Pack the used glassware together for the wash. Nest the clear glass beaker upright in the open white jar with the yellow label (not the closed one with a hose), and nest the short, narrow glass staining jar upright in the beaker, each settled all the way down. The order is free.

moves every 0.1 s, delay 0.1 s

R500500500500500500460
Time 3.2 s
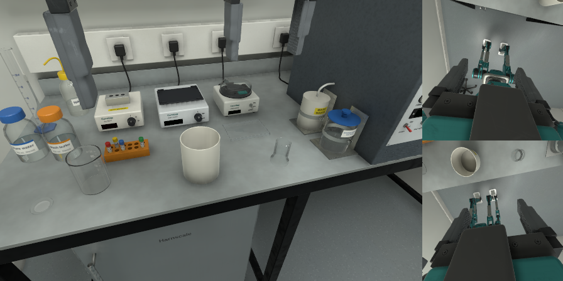C537 R521533341500600500596500528094e581490301 L461530292500600500596500527094e401487251

R503505502501500500460
R507512506504500501460
R513521512507500502500
R518530517509500503460
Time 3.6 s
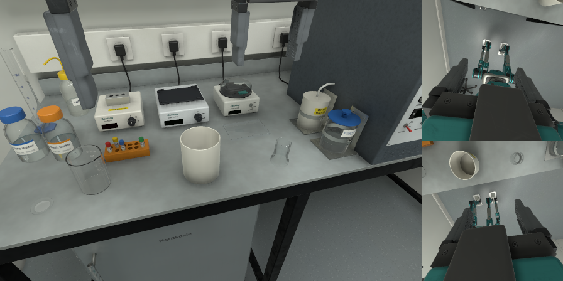C537 R524538344498600506596500527076e586493300 L461530292500600500596500527094e401487251

R522537519511500503460
R524540521513500503460e529520494
R524542521512500503460e527521493
R523543521511500503460e524523494
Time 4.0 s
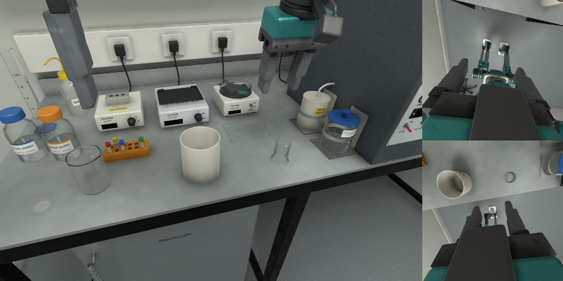C537 R534556353493597523596500528040e598502299 L461530292500600500596500527094e401487251

R522545520510500503461e523529496
R521546518509500503500e521532497
R519543516508500502500
R516539514507500501500
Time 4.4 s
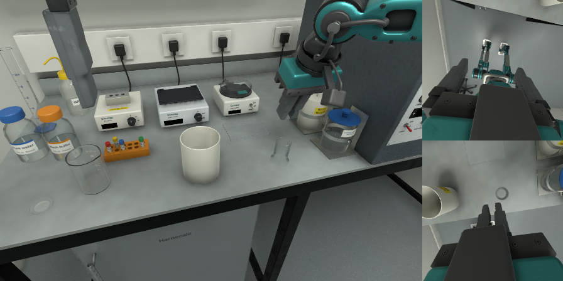C537 R542573360490593535596500528008e605511297 L461529292500600500596500527094e401487251

R512531510505500501500e508521499
R508522506e507518499
R505512503e503509500
R502504501501500500500e500501500
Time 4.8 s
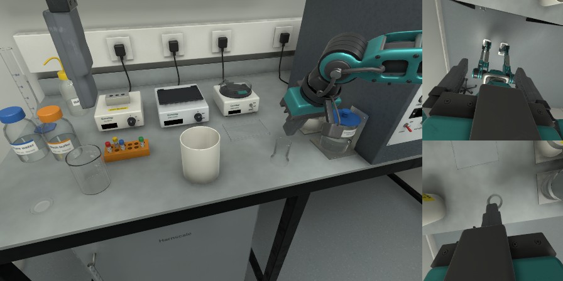C537 R546586364488591540596500528000e609521297 L461530292500600500596500527094e401487251

Re499498500
hold
hold
R498500504
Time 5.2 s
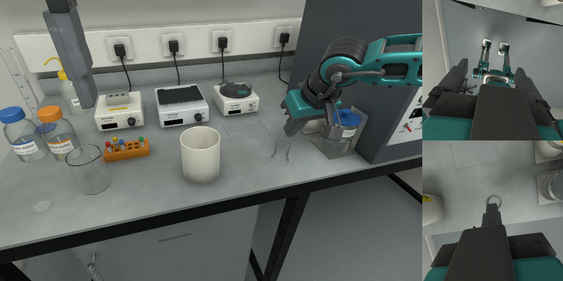C537 R547586365488591541596500528000e609520297 L461530292500600500596500527094e401487251

R497500510
R497505511
R499513506
R500516502
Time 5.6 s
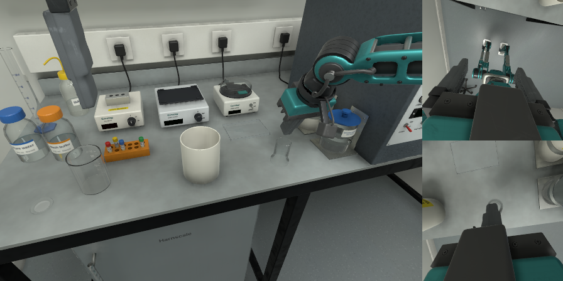C537 R545587368488591541596500528000e607520299 L461530292500600500596500527094e401487251

R500516500
R500514500
R500512500
R500508500
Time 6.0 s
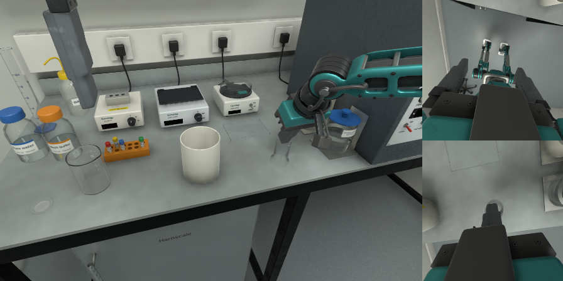C537 R545595368488591541596500528000e606523300 L461530292500600500596500527094e401487251

R500504500500500500514
R500502500
hold
hold
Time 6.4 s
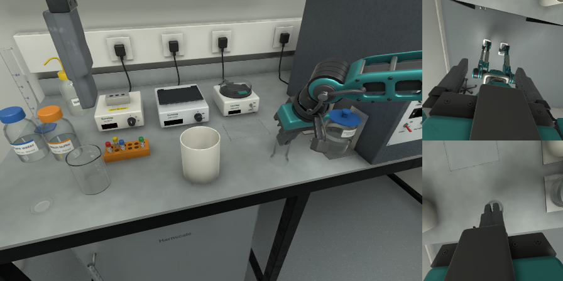C537 R545595369488590541596500528006e606523301 L461530292500600500596500527094e401487251

hold
hold
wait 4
R501493500
R501482500
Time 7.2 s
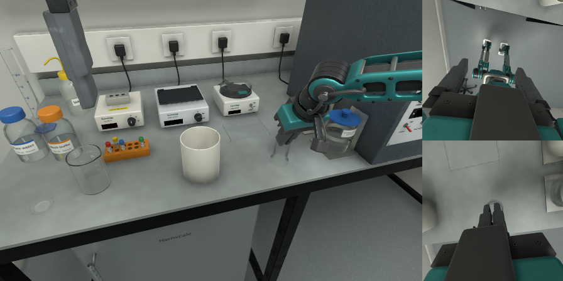C537 R546595368488591541596500528008e606523300 L461530292500600500596500527094e401487251

R500466500
R499455500
R499449500
R497449500e499481495
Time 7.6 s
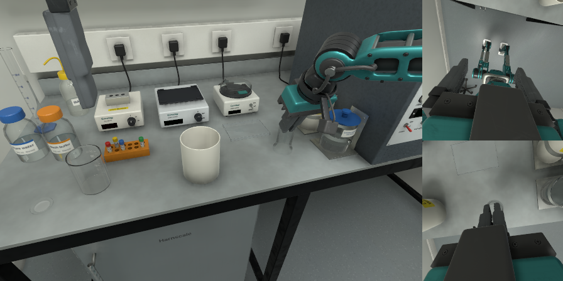C537 R546582368488591541596500528008e607520298 L461530292500600500596500527094e401487251

R485455497
R471466495500498500500
R458482493500497500500
R449495491500497500500
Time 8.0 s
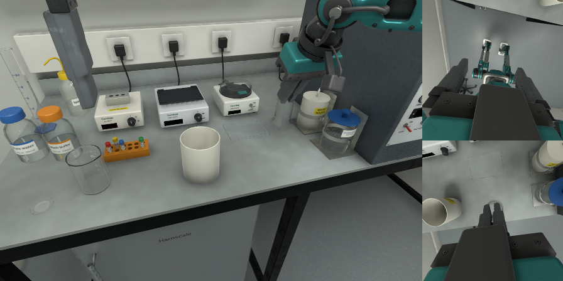C537 R537562367487591540596500530008e601511301 L461530292500600500596500527094e401487251

R445500490500496500500
R446500490500496500500e464487517
R446500489500496500500
R446499489500496500500
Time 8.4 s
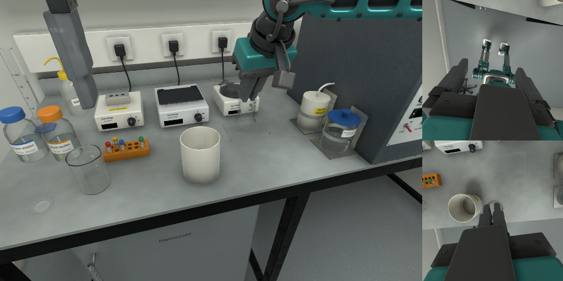C537 R516562362486591540594500534008e589507307 L461530292500600500596500527094e401487251

R446500490500496501500
R447500490501496501500
R447500490501496500500e456495508
R446499490500496500500e453495505
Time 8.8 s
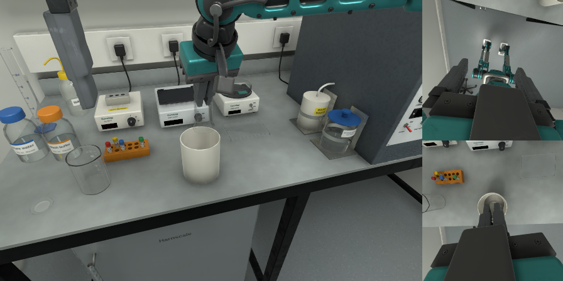C537 R492562357483591539592500540008e571504312 L461530292500600500596500527094e401487251

R446501490500496500500
R447503490500496500500
R447504490500496501500
R447505489500496501500
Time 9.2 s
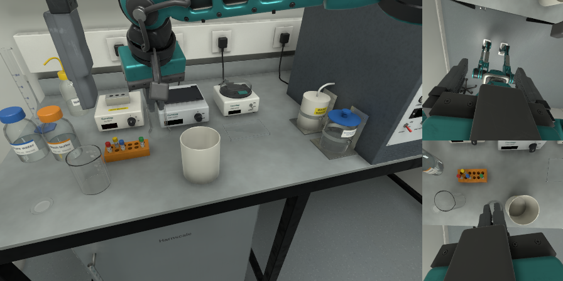C537 R469563353482591538589499545008e550504314 L461530292500600500596500527094e401487251

R447506490501496500500
R447506490501497500500
R452505491500497500500
R459504492500497501500
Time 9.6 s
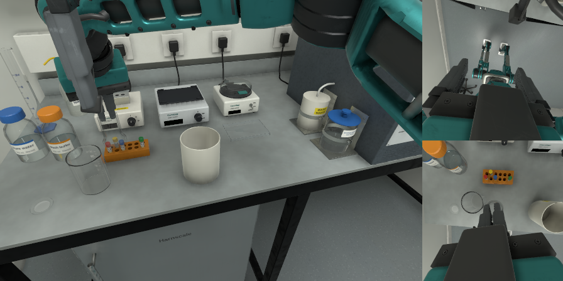C537 R445565348480591537587500550008e528509311 L461530292500600500596500527094e401487251

R470503495500498501500
R480501497501498500500
R491500499
R498500500
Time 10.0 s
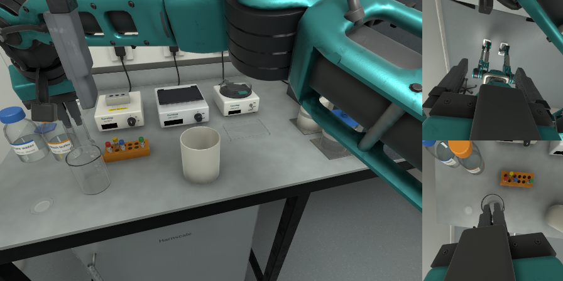C537 R431567345478591536585500553008e514515305 L461530292500600500596500527094e401487251

hold
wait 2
R500499500
hold
R500498500
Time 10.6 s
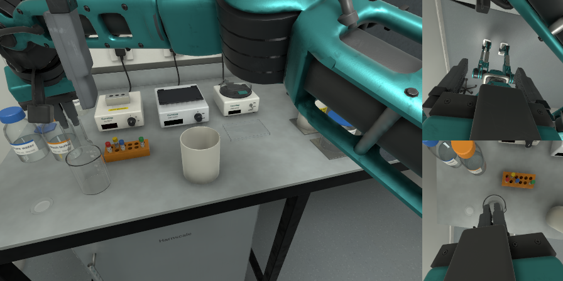C537 R430567345478591536585500553008e513515305 L461530292500600500596500527094e401487251

hold
hold
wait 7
R498508502
R496516503
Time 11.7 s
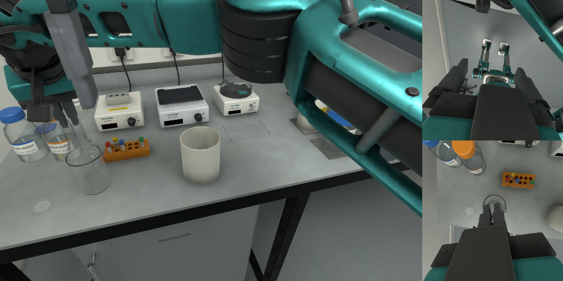C537 R430567345478591536585500553008e513516305 L461530292500600500596500527094e401487251

R497524502
R499529501
R500533500
R500532500
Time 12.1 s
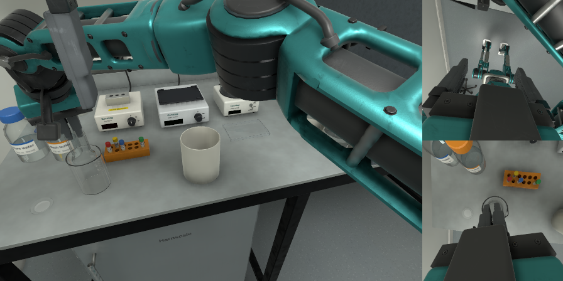C537 R429578346478591536585500553008e512522305 L461530292500600500596500527094e401487251

R500529499
R500525499
R500518499
R500511500
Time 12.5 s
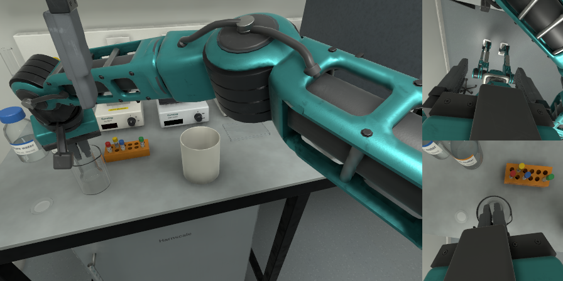C537 R429591346478591536585500553008e511528306 L461530292500600500596500527094e401487251

R500509500
R500508500
hold
R501501500
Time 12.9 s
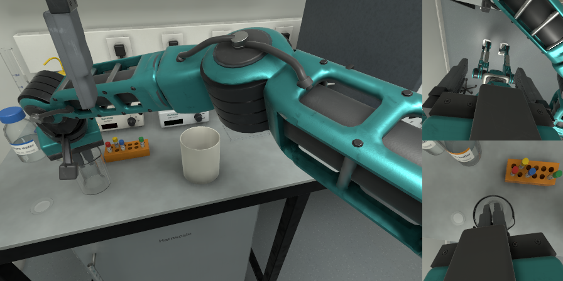C537 R429594346478591536585500553008e511529306 L461530292500600500596500527094e401487251

R501501500500500500495
hold
hold
hold
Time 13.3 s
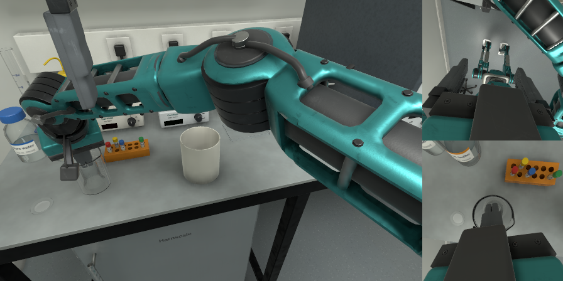C537 R430595346478590536585500553000e511529306 L461530292500600500596500527094e401487251

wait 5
R500501500
hold
hold
R500494500499500500507
R500488499497500499520
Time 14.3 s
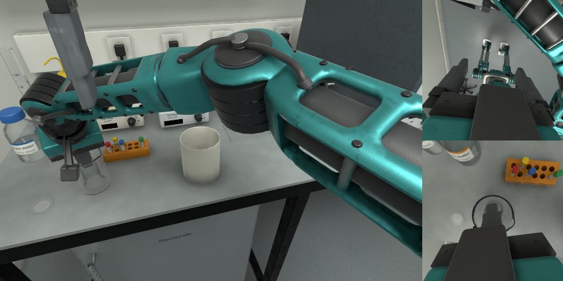C537 R429595346478590536585500553000e511529306 L461530292500600500596500527094e401487251

R502490498494500496500
R502496496491500494540
R502500497493500496534
R501501498
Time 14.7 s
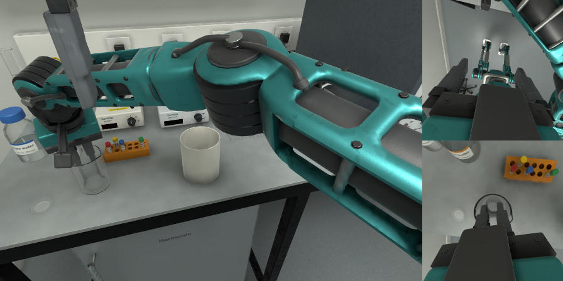C537 R430591345483595527585500553028e507530303 L461530292500600500596500527094e401487251

hold
hold
hold
hold
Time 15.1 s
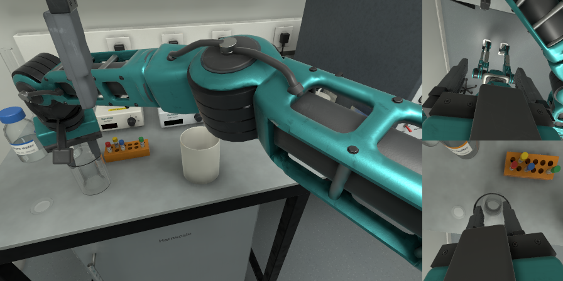C537 R430591344484595526585500553040e507530303 L461530292500600500596500527094e401487251

hold
R500491500
R500481500
R500467501
R500458500
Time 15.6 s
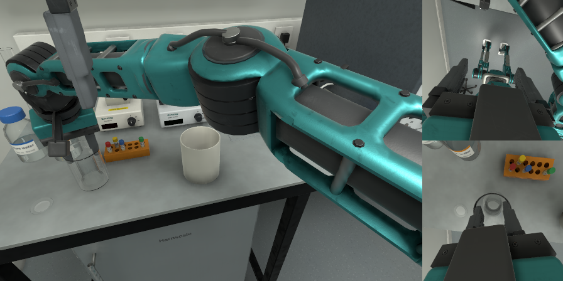C537 R430584344484595526585500553041e508526303 L461530292500600500596500527094e401487251

R500451500
R501449500
R511453502
R524463504
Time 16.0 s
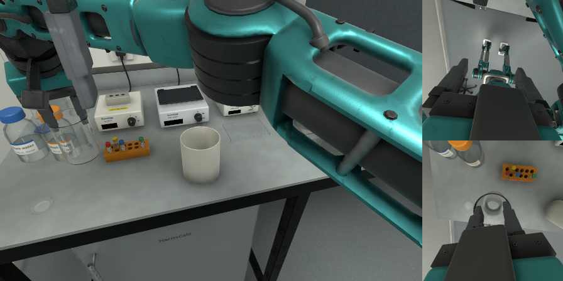C537 R431565344484595526585500553041e507519301 L461530292500600500596500527094e401487251

R538479507e545474519
R548494507
R553502507
R553502508
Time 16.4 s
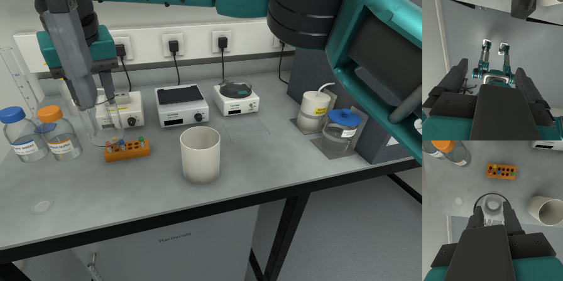C537 R452558348483595526585500553041e531507311 L461530292500600500596500527094e401487251

R552502508
R552502508
R552502508
R552502507
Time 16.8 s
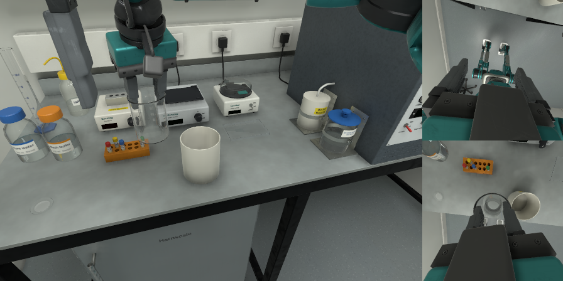C537 R474559352483595527585500553041e554506315 L461530292500600500596500527094e401487251

R547502507
R540501506e535499495
R529501504
R518500503
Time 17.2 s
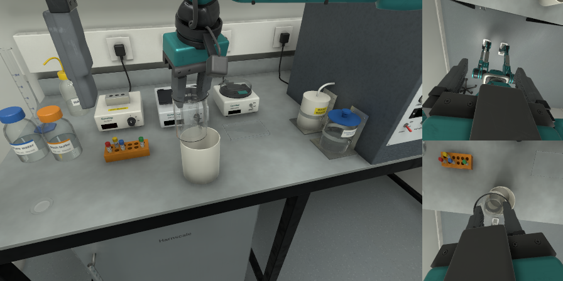C537 R492559354483595526585500553041e570506313 L461530292500600500596500527094e401487251

R508500502
hold
R500499499
hold
hold
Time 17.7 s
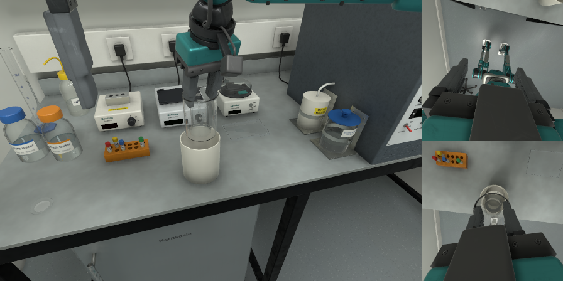C537 R494560355484595526585500553041e572506313 L461530292500600500596500527094e401487251

hold
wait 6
R498507503
R497517505
R498527504
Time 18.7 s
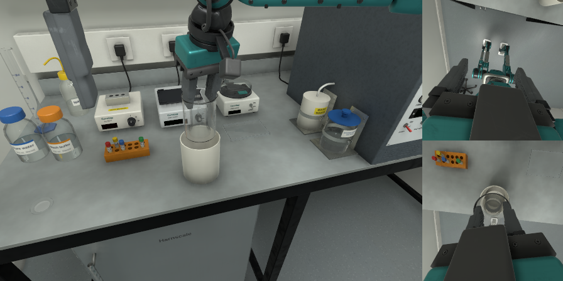C537 R493563356484595526585500553041e571508314 L461530292500600500596500527094e401487251

R500533501
R501537500
R500537500
R500533500
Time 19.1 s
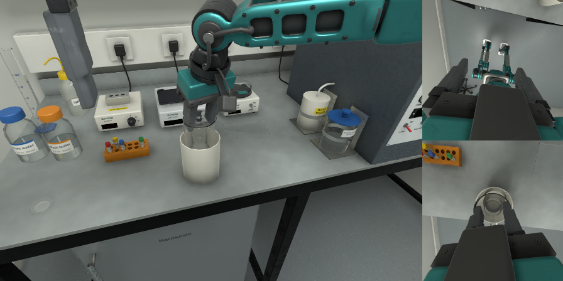C537 R493579356484595526585500553041e571515316 L461530292500600500596500527094e401487251

R500528499
R500520499
R500513499
R500509500
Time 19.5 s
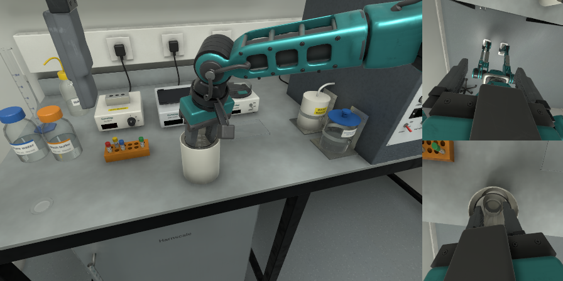C537 R493589356484595526585500553041e570520318 L461530292500600500596500527094e401487251

R500508500e499499500
Re498498500
hold
hold
